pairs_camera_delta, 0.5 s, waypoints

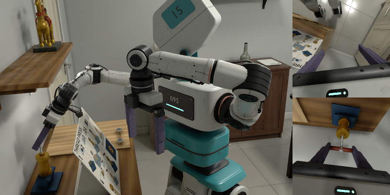R -449 185 1291, -54 80 26, 5 34 -94, 79. L -2 132 939, 5 94 35, 60 25 -76, 128. Base. Camera 810, -6 -94 -35

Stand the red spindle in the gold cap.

R: position x=+2 y=+1 z=+2 rotation rx=+1.9 ry=+32.0 rz=+11.9 grip=-10 | base forward=+0 left=+0 turn_left=+0.0
